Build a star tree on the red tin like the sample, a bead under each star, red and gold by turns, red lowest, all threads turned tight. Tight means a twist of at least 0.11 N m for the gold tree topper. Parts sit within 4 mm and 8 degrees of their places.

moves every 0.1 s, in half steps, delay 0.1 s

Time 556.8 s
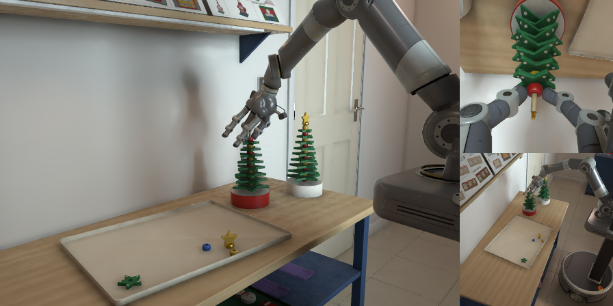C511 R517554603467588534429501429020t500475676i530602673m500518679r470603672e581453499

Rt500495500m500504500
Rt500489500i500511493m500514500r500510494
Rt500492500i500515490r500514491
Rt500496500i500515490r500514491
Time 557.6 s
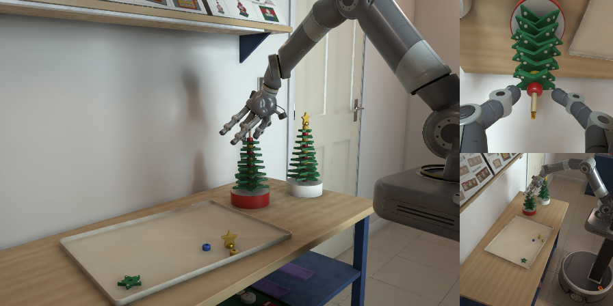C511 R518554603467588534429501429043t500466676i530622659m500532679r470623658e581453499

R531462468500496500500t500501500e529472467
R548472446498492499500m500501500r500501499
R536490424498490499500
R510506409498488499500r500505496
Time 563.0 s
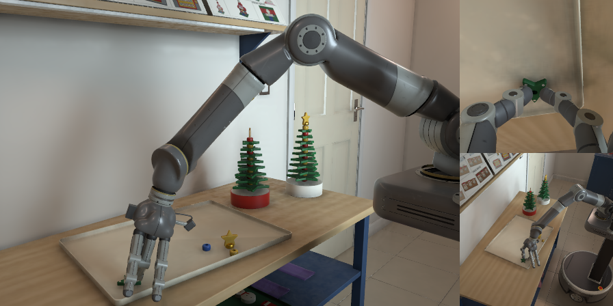C511 R442612458465593488532500405009t500483677i530625657m500515679r470625657e540483463

Rt500511495i500495505m500483492r500494505
Rt500515493i500493506m500477488r500493506
R501498503i500492506m500477489r500492506
R501484503i500492506r500492506
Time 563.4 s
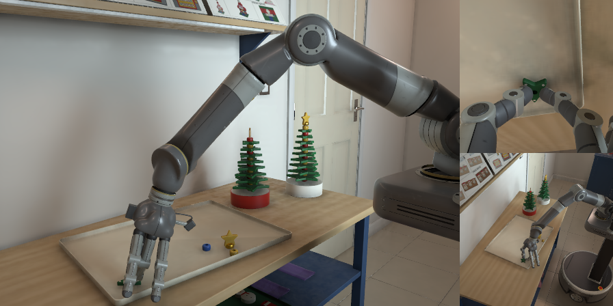C511 R442612458465593488531500405008t500483676i530619662m500515679r470619662e540483463

R501462503i500492506r500492506
R508442515i500492505r500492505
R519430534i500492505r500492505
R528428553500506500500i500492505r500492505
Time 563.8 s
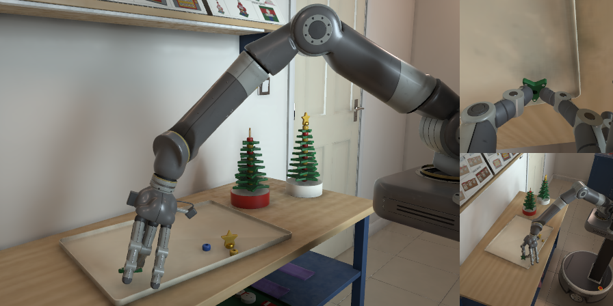C511 R443603461464593489531500405008t500483676i530608669m500515679r470608669e543478463

R537432566500512500500i500492505r500492505e543446516
R540438574500514500500e544450514
R542442580500516500500
R543446582499520497500
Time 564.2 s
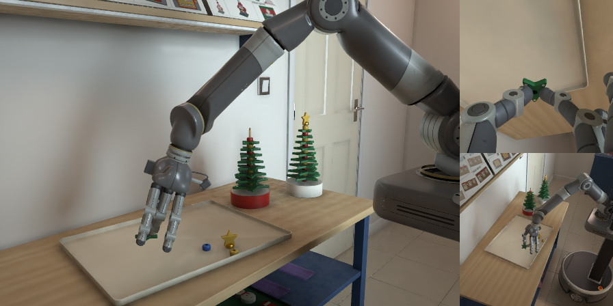C511 R451588476463592492523501403008t500483676i530600674m500515679r470600675e553466467

R544450583499522497500
R544452583501522498500
R544452583501522498500
R544454583500524500500
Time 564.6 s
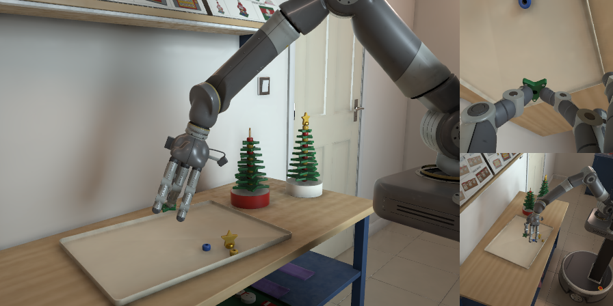C511 R461577494462593498507500400008t500483676i530599675m500515679r470599675e563457471

R543456585500526500500e535476501
R545456586501526498500e530478497
R544454583501528498500
R544454583501528498500
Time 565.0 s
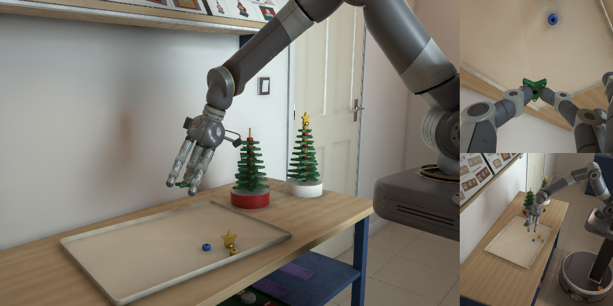C511 R471567513463593505487500401008t500483676i530599675m500515679r470599675e571451473

R544456583501528498500
R543456585500528500500
R543454585500528500500
R543454585501528498500
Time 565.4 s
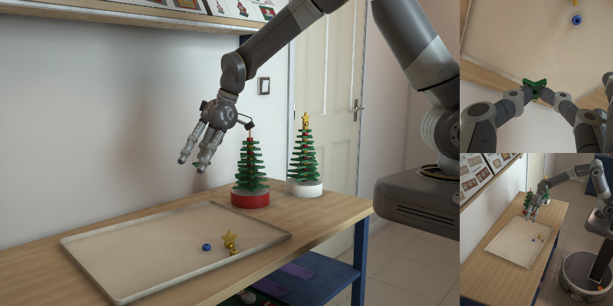C511 R481557532464593513466500406008t500483676i530599675m500515679r470599675e578447474

R544456583501528498500e511496501
R544456583501526498500e508498502
R544456583500526500500
R543458585500526500500
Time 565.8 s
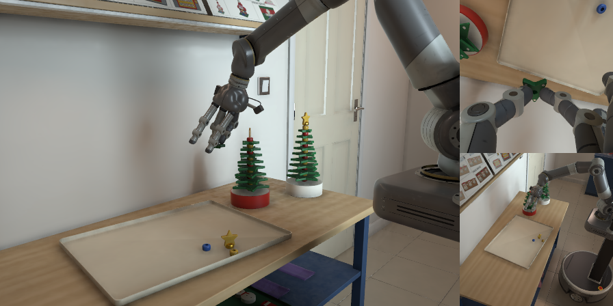C511 R491547551468593520447500415008t500483676i530599675m500515679r470599675e581446475

R544460588501524498500
R544462588501524498500
R545462586502522501500
R547464587502520501500
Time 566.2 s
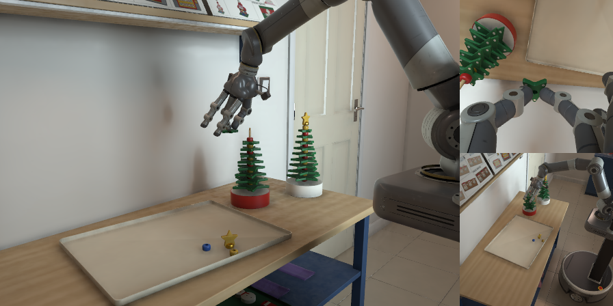C511 R501538570473593525432500426008t500483676i530599675m500515679r470599675e582446479

R546468589500518500500e487512527
R544478588500516500500
R542488584501514498500
R542498575501510498500
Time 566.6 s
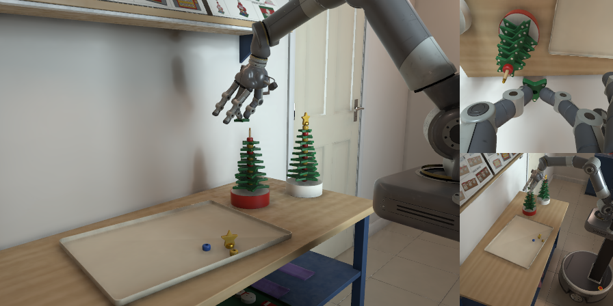C511 R512532589476593528423500436008t500483676i530599675m500515679r470599675e580448486

R533506560502506501500
R521512539502504501500
R510514520
R505512509
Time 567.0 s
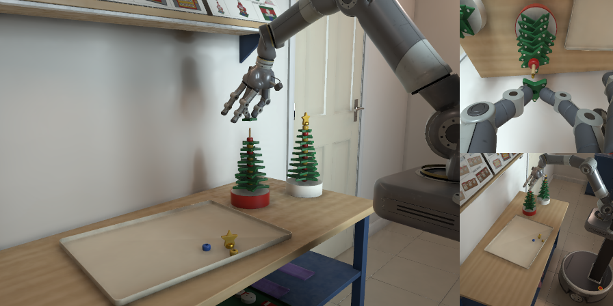C511 R518534601478593530420500440008t500483676i530599675m500515679r470599675e578452494

R501504503
hold
hold
R500516500
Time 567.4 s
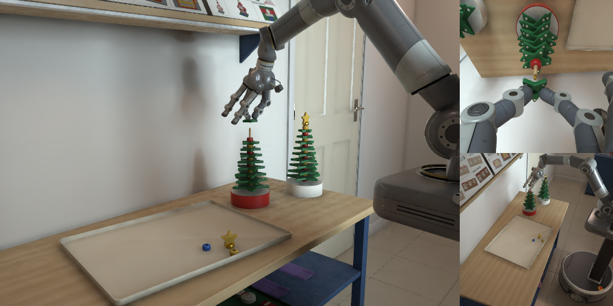C511 R518535602478593530420500439008t500483676i530599675m500515679r470599675e578452494

R500530500
R500528500
R500518500
R503514499
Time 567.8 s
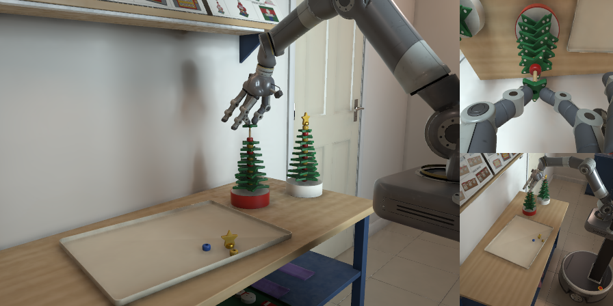C511 R518540602478593530420500440008t500483676i530599675m500515679r470599675e577453495

R502514501
R500514500
R500514500
R500508500
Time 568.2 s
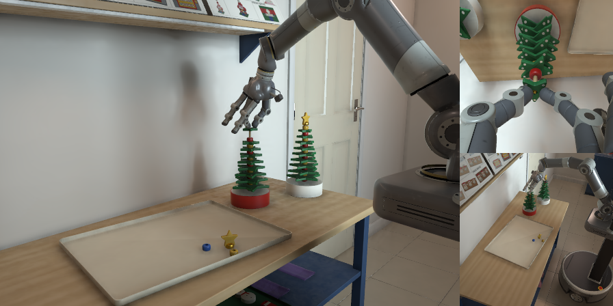C511 R518543602478593530420500440008t500483676i530599675m500515679r470599675e577453495

hold
hold
R498512499
R498524499e489506499
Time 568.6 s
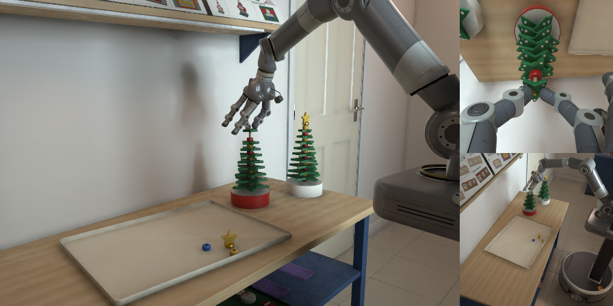C511 R518544602478593530420501439008t500483676i530599675m500515679r470599675e577454496

R500524500
R500516500
R503508499
hold
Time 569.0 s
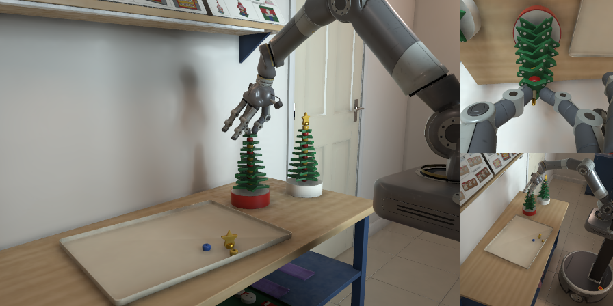C511 R518549602478593530420500439008t500483676i530599675m500515679r470599675e575455496

R500500500
hold
Rt500514494r500500499
R500500500t500507496i500506496m500487493r500507496
Rt500493499i500517489m500504498r500518488
R500502500t500484500i500518488m500517500r500521486
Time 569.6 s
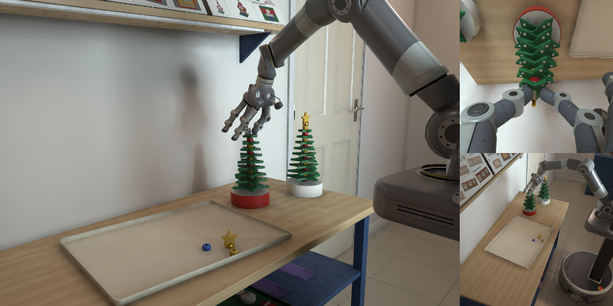C511 R518549602478593530420500439008t500482676i530600674m500514679r470601674e575455496

Rt500482500i500516489m500520501r500518486
Rt500487500i500511491m500515501
Rt500494500i500507494m500506500
hold
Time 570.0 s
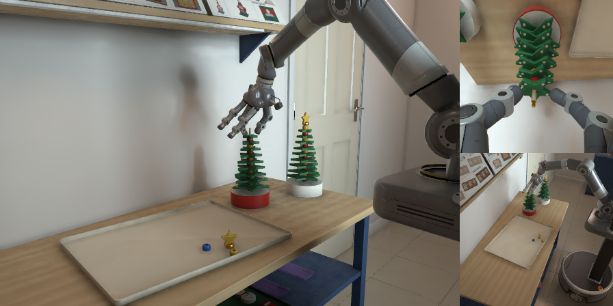C511 R518549602478593530420500439042t500467676i530621660m500532678r470623658e575455496

R501496498t500498500m500502500
R506480492
R515466483m500501500
R531466459
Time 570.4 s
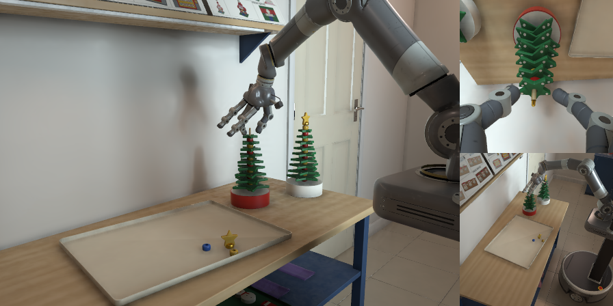C511 R519547601478593530420501439047t500464676i530624657m500534678r470625657e576454495

R542478436500498500500
R533498416502498501500
R516518406502498501500
R499532404500498500500
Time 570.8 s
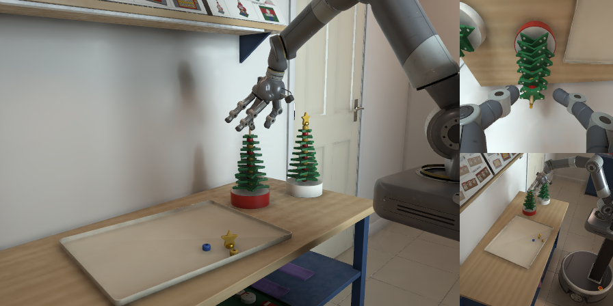C511 R526543588476592531421500439048t500463676i530624657m500534678r470625657e586445485

R489538406500498500500
R483542410500496500500e514490462
R481544411500496500500
R476546411502496501500
